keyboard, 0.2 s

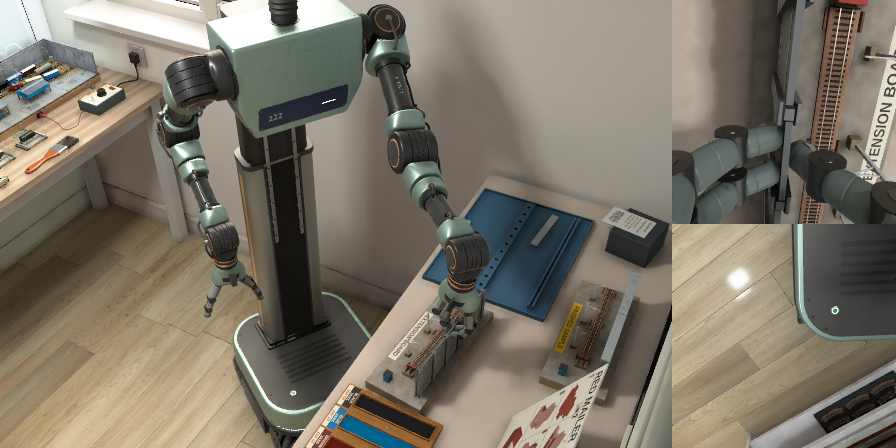R -337 1470 1447, 0 100 0, 89 0 47, 126, tips 0 -75 146, 12 74 147, -12 74 147. L 208 1250 1132, -6 100 6, -83 -8 56, 1, tips 0 10 145, 12 -8 144, -12 -9 144. Base. Camera 2139, -3 64 77, 100 4 0

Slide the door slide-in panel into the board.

L> r10 z5 thumb 0 3 0 index 0 -3 0 middle 0 -3 0
